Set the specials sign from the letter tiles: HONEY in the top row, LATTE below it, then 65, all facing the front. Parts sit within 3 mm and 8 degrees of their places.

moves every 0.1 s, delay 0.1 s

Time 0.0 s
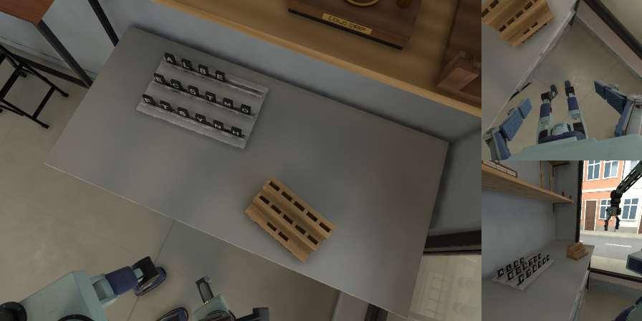C573 R491705219500600501551500414138e414596200

hold
B505502500
B516508500
B529515500
B538519500
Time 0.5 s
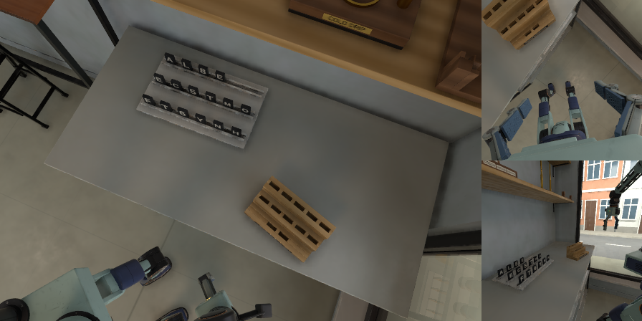C573 R493705222501600501551501414138e415596203

B536518500
B526513500
hold
hold
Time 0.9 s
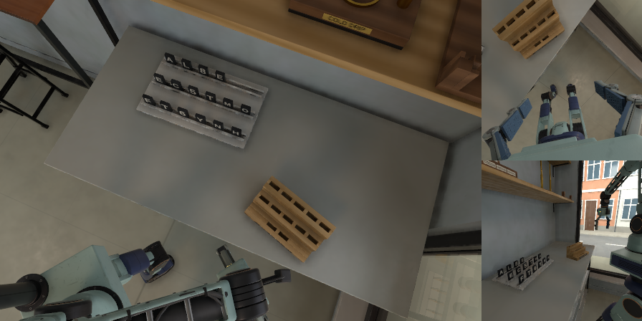C573 R502705236500600500551500414138e424596216

hold
hold
hold
hold
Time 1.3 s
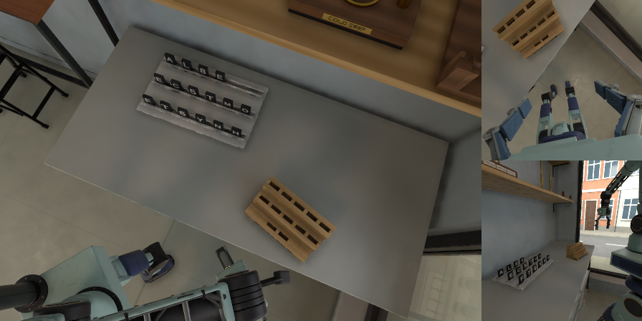C573 R501705235500600501551500414138e424596216

hold
R502501503
R507504512501497498500
R515510530504493496500
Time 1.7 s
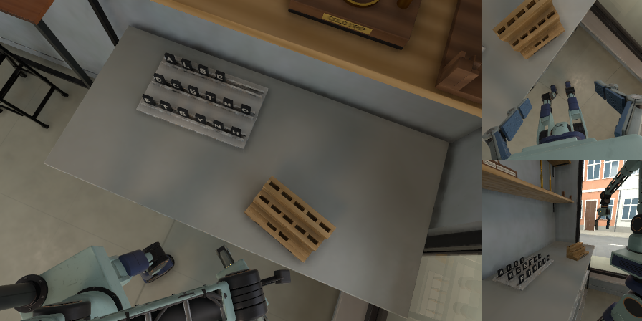C573 R502705236501600501551500414138e425596216

R522516551506489493500
R526522571509485491500
R526526591511482489500e533511521
R520528606513481488500e534515529
